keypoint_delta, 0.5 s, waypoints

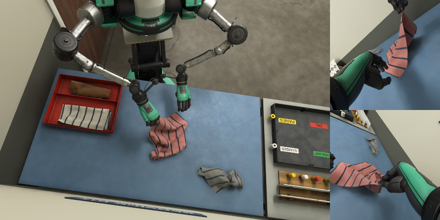R 19 1088 358, 11 98 -15, 60 -18 -78, 0, tips 13 47 123, 22 51 126, 4 50 125, -13 47 122, -27 49 109. L 165 1198 480, 4 93 -37, -11 37 92, 24, tips 15 -27 124, 21 -66 125, 4 -66 125, -12 -67 121, -28 -69 109. Base. Camera 2083, 6 93 36, 100 -7 0

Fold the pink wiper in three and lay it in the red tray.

R523476521500500500500500500t504517493i498488495m501494497r500500500l500500500 L469506505511502511535501508t500500500m500500500l500501500 B500500500
